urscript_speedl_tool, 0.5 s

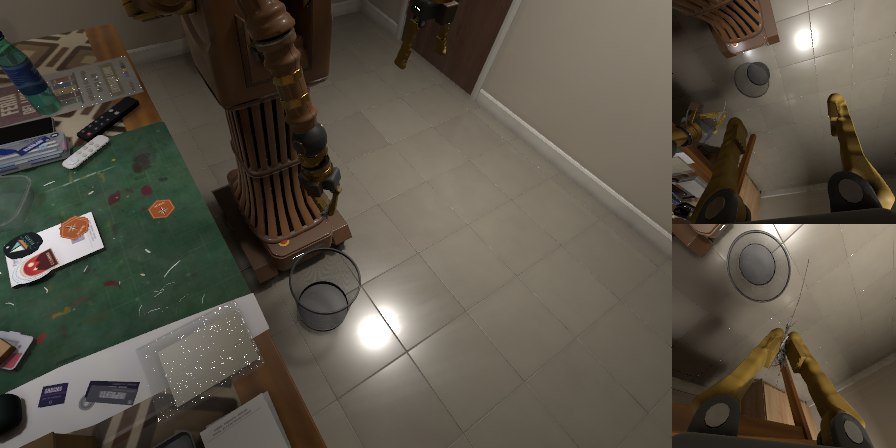R 22 687 503, 22 97 -12, 92 -25 -32, 2. L 215 414 734, 0 100 0, 85 0 53, 100. Camera 1428, 5 83 55, 100 -6 0

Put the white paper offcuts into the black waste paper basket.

speedl(in_tool([0.019, -0.051, 0.190, -0.17, -0.02, 0.15]), a=5) # right
rq_move(245) # right
speedl(in_tool([0.000, 0.000, 0.000, 0.00, 0.00, 0.00]), a=5) # left
rq_move(0) # left
